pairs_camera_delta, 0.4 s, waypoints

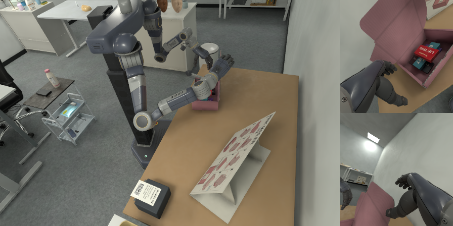R 265 -240 1025, 43 -18 89, 43 -82 -37, 77, tips 15 1 125, 21 93 125, 4 93 125, -13 93 122, -27 91 108. L 217 -313 1341, 13 68 72, -86 -28 42, 84, tips 15 3 125, 21 -96 125, 4 -96 125, -12 -96 121, -27 -95 107. Base. Camera 1694, -13 -68 -72

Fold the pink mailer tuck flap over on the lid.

R: position x=+1 y=+1 z=+2 grip=+1 thumb thumb_x=+0 thumb_y=+0 thumb_z=+0 index index_x=+0 index_y=+0 index_z=+0 middle middle_x=+0 middle_y=+0 middle_z=+0 ring ring_x=+0 ring_y=+0 ring_z=+0 little little_x=-1 little_y=+3 little_z=-1 | L: position x=+9 y=+50 z=-18 rotation rx=-2.5 ry=-12.4 rz=-13.8 grip=+1 thumb thumb_x=+0 thumb_y=+0 thumb_z=+0 index index_x=+0 index_y=+0 index_z=+0 middle middle_x=+0 middle_y=+0 middle_z=+0 ring ring_x=+0 ring_y=+0 ring_z=+0 little little_x=-1 little_y=-3 little_z=-1 | base forward=+0 left=+0 turn_left=+0.0
